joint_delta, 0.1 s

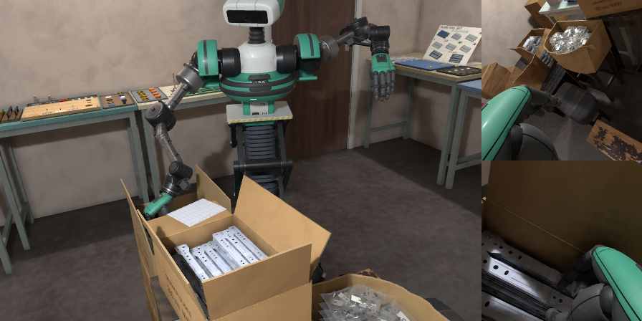R joints 44 43 -56 72 15 -69 107, 589 -392 754, 21 3 -98, 38 -92 5, 14, tips 15 26 124, 15 67 125, 7 44 74, -10 40 66, -21 39 60. L joints 71 128 -54 134 111 -56 1, 321 398 1109, -1 0 -100, -98 17 1, 96, tips 15 12 123, 21 -106 124, 4 -106 125, -13 -107 122, -28 -104 102. Torso joints 281. Base. Camera 1703 -143 1483, -92 3 -40, 5 100 -5

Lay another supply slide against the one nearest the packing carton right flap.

R495490497490489507509501t500500500i500499500r500499500l501500500 B500500500
